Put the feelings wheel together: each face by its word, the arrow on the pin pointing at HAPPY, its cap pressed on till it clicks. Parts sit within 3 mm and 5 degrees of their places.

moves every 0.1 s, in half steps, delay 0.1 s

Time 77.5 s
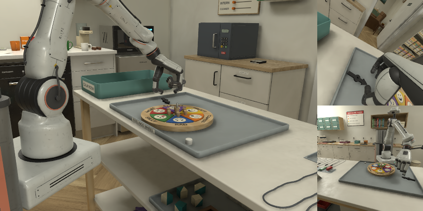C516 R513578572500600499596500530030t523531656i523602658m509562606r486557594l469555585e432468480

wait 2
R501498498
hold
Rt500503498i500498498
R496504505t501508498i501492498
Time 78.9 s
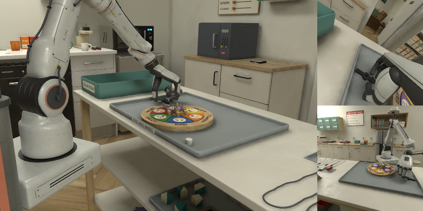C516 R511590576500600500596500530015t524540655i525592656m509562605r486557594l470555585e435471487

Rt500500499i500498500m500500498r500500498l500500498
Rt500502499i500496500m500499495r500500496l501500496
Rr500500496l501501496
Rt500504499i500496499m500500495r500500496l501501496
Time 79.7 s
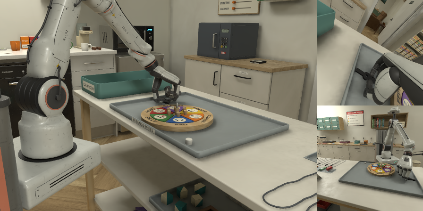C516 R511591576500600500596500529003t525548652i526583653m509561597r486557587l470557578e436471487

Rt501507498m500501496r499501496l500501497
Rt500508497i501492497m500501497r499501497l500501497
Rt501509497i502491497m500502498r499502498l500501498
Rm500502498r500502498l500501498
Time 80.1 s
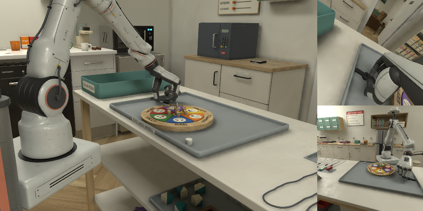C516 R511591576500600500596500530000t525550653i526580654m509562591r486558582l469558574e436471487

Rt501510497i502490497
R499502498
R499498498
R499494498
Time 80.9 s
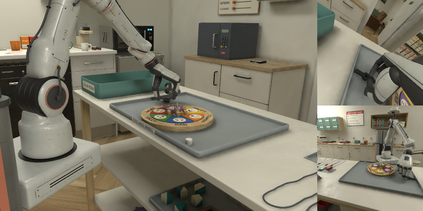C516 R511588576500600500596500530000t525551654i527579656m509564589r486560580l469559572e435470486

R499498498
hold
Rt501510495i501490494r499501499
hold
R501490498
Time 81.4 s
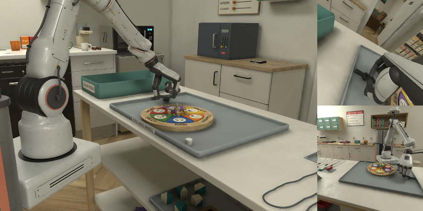C516 R511587576500600500596500530000t525551654i527580656m509564589r486560580l469559572e435470486

R501476498
R503458490500492500500
R504442472500478500500
R508444461500468500500
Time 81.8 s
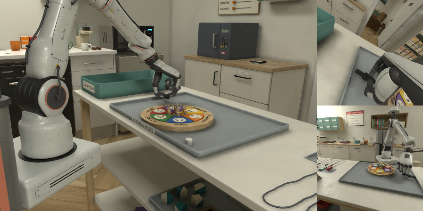C516 R511583576500600500595500532000t524551654i526580656m509564589r485561579l469559572e433469483

R508466459499466502500
R508488461499466502500
R507494462502466501500
R509494463502468501500
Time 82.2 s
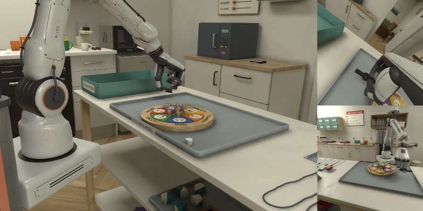C516 R512575568500600499586500551000t524551654i526580656m509564589r485561579l469559572e430466473

R509496465500472500500
R508496467500474500500
R506498466500472500500
R506496466500472500500
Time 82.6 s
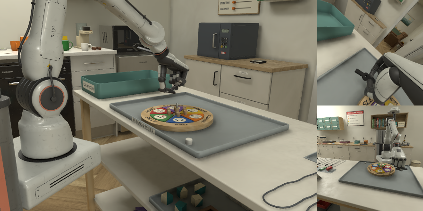C516 R514574560501600500570500571000t524551654i526580656m509564589r485561579l469559572e429464468

R506496466499470502500
R506496466499470502500
R508496467502470501500
R507496462502466501500
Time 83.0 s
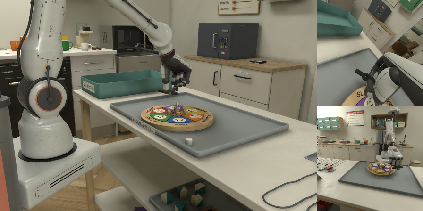C516 R516574553501600499553500585000t524551654i526580656m509564589r485561579l469559572e430464466

R510496455499458502500
R511496449499454502500
R512494441500448500500
R514494433500442500500
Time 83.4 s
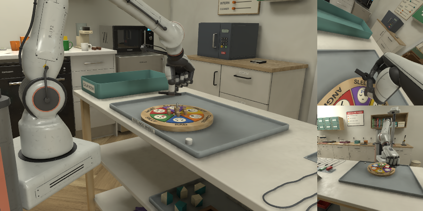C516 R518573544501600500526499597000t524551654i526580656m509564589r485561579l469559572e433465465

R515496431498440501500
R514498433497440503500
R512498439497444503500t502510496
R511498445495452503500
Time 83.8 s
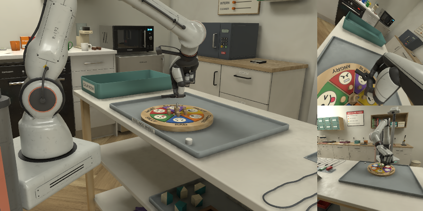C516 R521572530502600502482499598000t524551654i526580656m509564589r485561579l469559572e442467465

R508498454495462503500
R506498466495472503500
R503500476495478503500
R501502482497484503500
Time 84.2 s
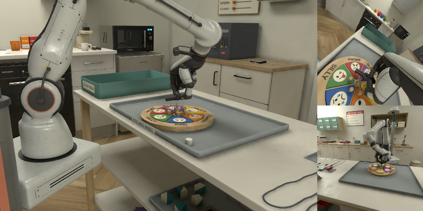C516 R523571521502600502454499589000t524551654i526579656m509564589r485561579l469559572e450470465

R501500490498492501500
hold
hold
hold
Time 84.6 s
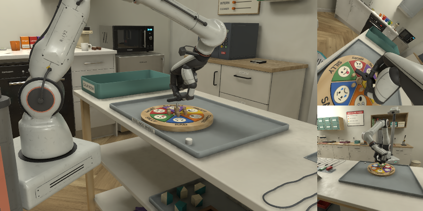C516 R524571519501600501448500585000t524551654i526579656m509564589r485561579l469559572e452471465

hold
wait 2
R497502497
R495504496499498498500
R497504497
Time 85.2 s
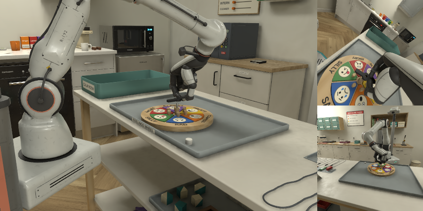C516 R524572518501600500448501585000t524551654i526579656m509564589r485561579l469559572e452471465

R498504499
R498506501
R497506503
R499506504
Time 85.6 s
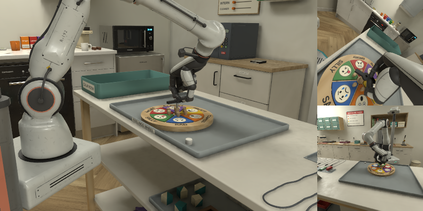C516 R523573518502600500447501585000t524551654i526579656m509564589r485561579l469559572e452471466

R499506502
R500506500
R498508499
R498512499
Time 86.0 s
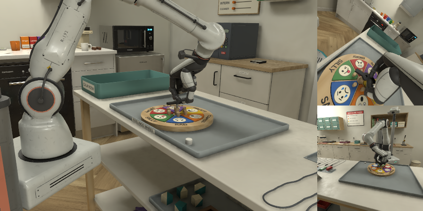C516 R524575519502600500447501585000t525551654i526579656m509564589r485561579l469559572e453471466

R499514498
R499514498
R498512499
hold
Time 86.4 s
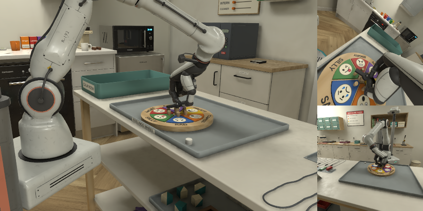C516 R524578519502600500447501585000t525551654i526579656m509564589r485561579l469559572e454472466

hold
hold
R498498499500494500500
R496500499500490500500
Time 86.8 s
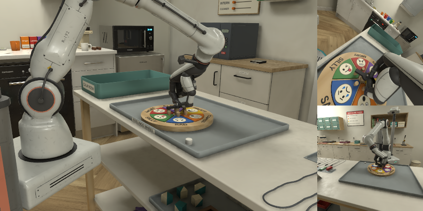C516 R524578519502600500447501585000t525551654i526579656m509564589r485561579l469559572e454472466

hold
R498498499500498500500
hold
hold
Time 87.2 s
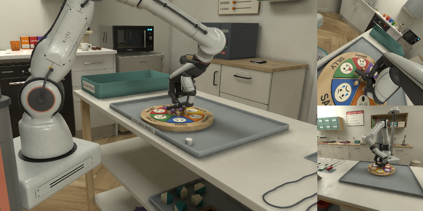C516 R523578519502600500443501582000t525551654i526579656m509564589r485561579l469559572e455473467

Rt501505498i501494497
R498496499t500501500i500499500
Rt500499500i500501500
R498492499t500498500i500502500
R498482499t500497499i500502499
R500468494t500497500i499503500m500500501r500500501l500500501
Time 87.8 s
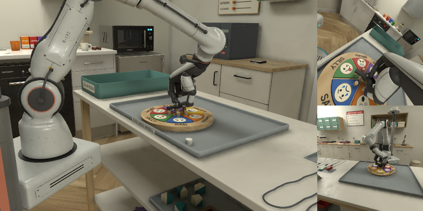C516 R523578519502600500443501582002t525549654i526581656m509564589r485561579l469559572e455472467

R502462467500504500500t500492500i499509500m500499507r500499502l500499502
R505464435500510500500t500491501i499512500m500497510r500497509l501497508
R509476409501516502500i499509500m500498511r500498506l501498505
R513492397499518502500m500500508l501498507
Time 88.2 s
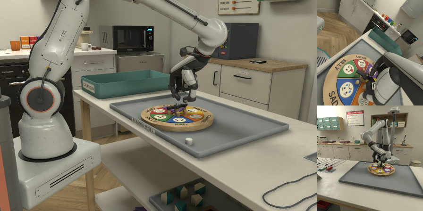C516 R524571512502600500446501584014t524541654i525590656m509562596r485559583l469558575e451470464

R514500393499516502500r501498505l501499506
R511500390499516502500m500500503
R511500388498518501500r500499504
R513500391498518501500r500501502
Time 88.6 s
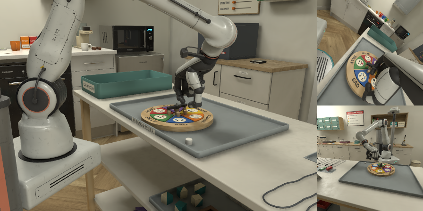C516 R527570490501600501458500591019t524538655i524594656m509562604r486556591l469555584e449469456

R512504393498516501500r500501502
R511510397498516501500
R509524417498514501500
R507536442498510501500
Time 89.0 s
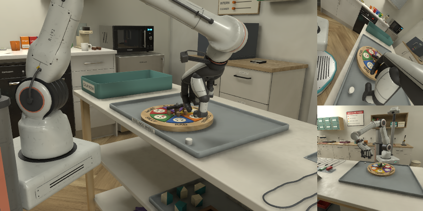C516 R529570467501600501470499595019t524538655i524594656m509561605r486557593l470556584e449469450

R503536470
R499526491
R498514499
hold
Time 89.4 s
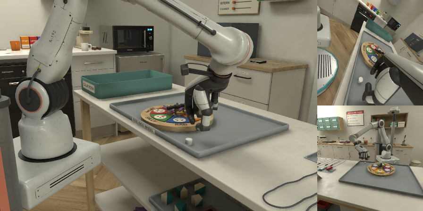C516 R530577458500600501474499597019t524538655i524594656m509561605r486557593l470556584e453471447

R499500502498500499500
hold
hold
R498498499
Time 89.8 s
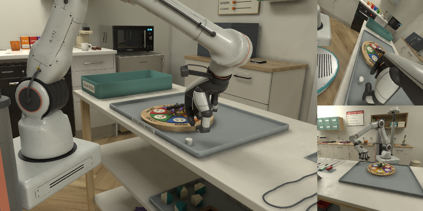C516 R531578458500600500474500597019t524538655i524594656m509561605r486557593l470556584e453471447

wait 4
R499498502
hold
hold
R498500501
hold
hold
R492504500
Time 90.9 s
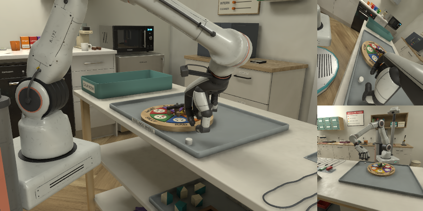C516 R530578458500600500474500597019t524538655i524594656m509561605r486557593l470556584e453471447

R484512497
R476526495
R475538494
R482542497
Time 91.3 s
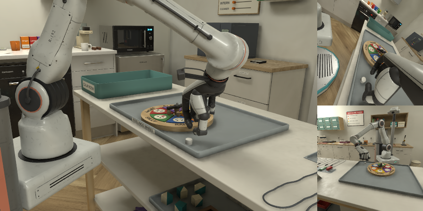C516 R528581458500600500474500597019t524538655i524594656m509561605r486557593l470556584e452470447

R492534500
R498524501
R500514500
R500506500
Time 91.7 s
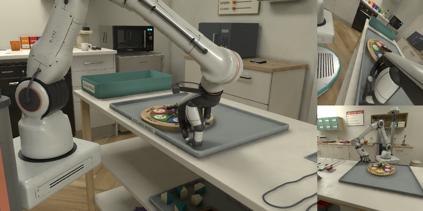C516 R526589457500600500474500597019t524538655i524594656m509561605r486557593l470556584e454471446

hold
hold
hold
Rt500505500i500496501
R498500501
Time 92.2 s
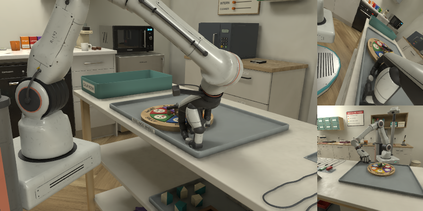C516 R526590457500600500474500597018t524538655i524594656m509561605r486557593l470556584e454472446

Rt500504500i501495500
R498498499t500502500i501495500
Rt500502500i501495500
Rt500502500i500495500
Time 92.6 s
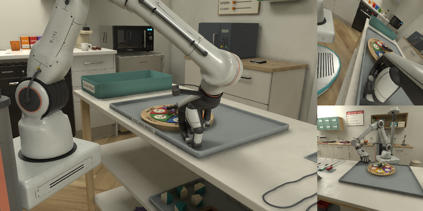C516 R526590457500600500474500597010t525544655i525588657m509561605r486557593l470556584e454472446

Rt500503500i500495500
Rt500499499i500499499
R499498502t500502498i500497498m500501499r499500499l501500499
R499494502t500505497i501495497m500500496r500500496l501500496
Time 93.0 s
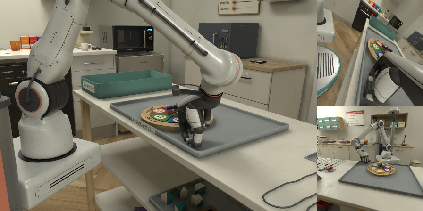C516 R526590457500600500474500597008t525544655i525585657m509561605r486557593l470556584e454472446

R499486502t500507497i501494497m500499495r500500496
R498474499t501506498m500500495r500500496l501501496
R498452501t501507498i501493497m500500495r500500496l501501496
R498432506i501493498m500500496r500501496
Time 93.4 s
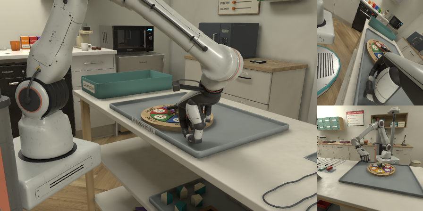C516 R526586457500600500474500597006t524546654i525584656m509561599r486557588l470556579e453471446

R496424532m500500496r500501496l500501497
R493432563m500500496r499501496l500501497
R490454587499502502500m500500496r499501496l500501497
R488476601m500501496l500501497
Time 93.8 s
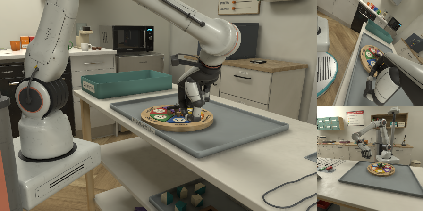C516 R525571466500600500474500597006t524546654i525583657m509561594r486558583l470558575e445468449

R488494607r500502498l500501498
R487500611m500502498
R487500609502502499500
R488500607m500501499r499502499
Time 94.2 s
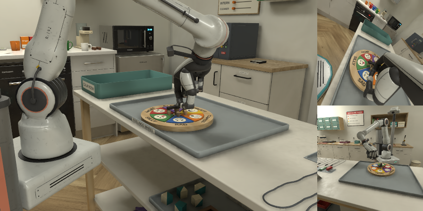C516 R522570489499600499475501597007t524546654i525583657m509563590r486559580l469559573e441466455

R489500599
R490502587
R493506571
R494510555
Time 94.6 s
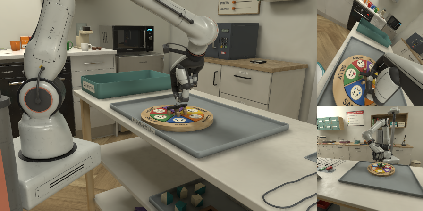C516 R520570510500600499476501597007t524546654i525583657m509564589r485561580l469559572e441466459

R496510532502502499500
R497510516
R499508504
hold
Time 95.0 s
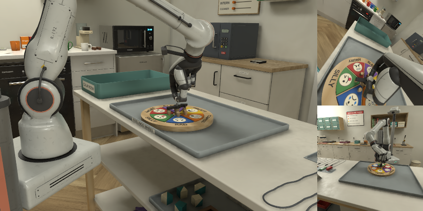C516 R520572516500600499476501597007t524546654i525583657m509564589r485561580l469559572e442467461

hold
hold
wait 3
R496500499
R494500500502500501500
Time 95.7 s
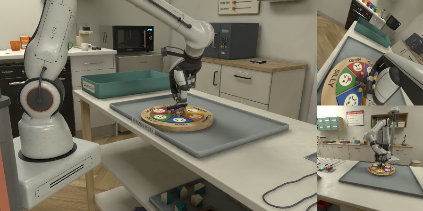C516 R520572516500600500476500597007t524546654i525583657m509564589r485561580l469559572e442467461

R496502501
R498504499
R499506502
R501508502
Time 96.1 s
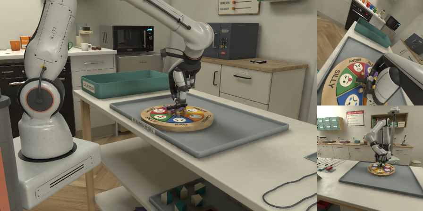C516 R519573516500600500476500597007t524546654i525583657m509564589r485561580l469559572e442467461

R499508502
R498506499
R498506499
R499504498
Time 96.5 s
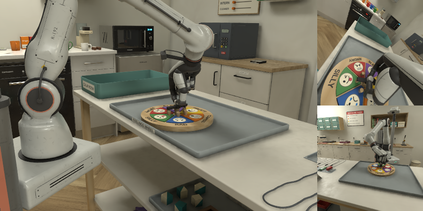C516 R519575516500600500476500597007t524546654i525583657m509564589r485561580l469559572e442467462

R498502499
hold
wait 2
Rt501503499i501496498
R500498500t500499500i500499500
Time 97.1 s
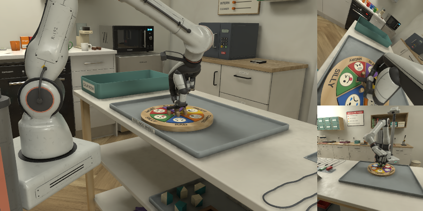C516 R519575516500600500476500597007t524546654i525583657m509564589r485561580l469559572e443467462

R500496500i500501500
R499494498t500499500i500502500
R499488498t500498500i500502500
R501482496t500497500i500503500
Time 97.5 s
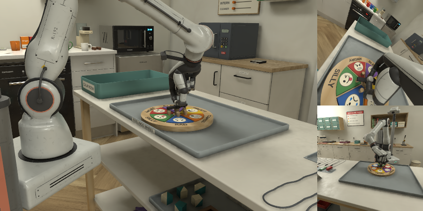C516 R519575516500600500476500597009t524544654i525585657m509564589r485561580l469559572e443467462

R502476492t500493500i499509499m500499506r500499502l501498503
R505476485t500495500m500499508r500497509l501496505
R507488471t500498500i499505500m500500508r500499507l501498507
R509504463m499500508r500499504l500499504
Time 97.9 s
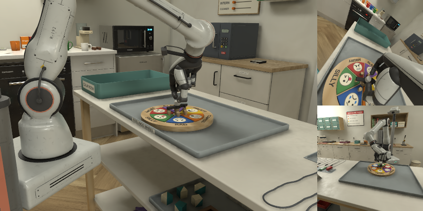C516 R520571515500600501476499597019t524538654i525593656m509563595r486559584l469557576e441466461

R506518475m499499507r500500503l501500502
R501526490m500499505r500500503l501500502
R499532498r500500503l501500502
R499538498m500500502r500500503l500500502
